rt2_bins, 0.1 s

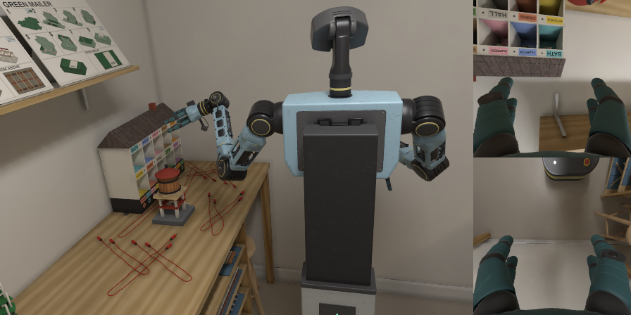R 497 -144 920, 0 0 -100, 0 100 0, 112, tips 19 -66 131, 19 66 131, -19 66 131, -19 -66 131. L 347 681 1262, -10 93 -34, -99 -11 -1, 112, tips 19 66 131, 19 -66 131, -19 -66 131, -19 66 131. Base. Camera -1078 4 1681, 89 26 -36, 25 -97 -8

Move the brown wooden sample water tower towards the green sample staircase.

0 129 128 128 128 128 128 0 128 128 128 128 128 128 128 128 128 128 128 128 129 128 128 128 128 128 0 128 128 128 128 128 128 128 128 128 128 128 128 126 129 127
